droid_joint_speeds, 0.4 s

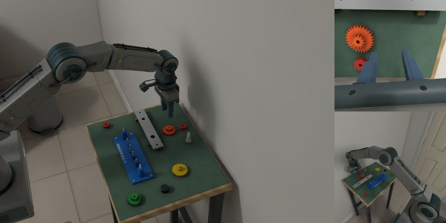R joints -3 54 7 63 -6 64 4, 715 81 53, 1 0 -100, -11 99 0, 38. Torso joints 499. Base. Camera 333 -948 1014, 26 70 -66, 93 -37 -2

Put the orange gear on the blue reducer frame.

[0.18, -0.07, -0.01, 0.26, 0.00, -0.19, -0.16, 0.65, 0.000, 0.000, 0.000, 0.000]
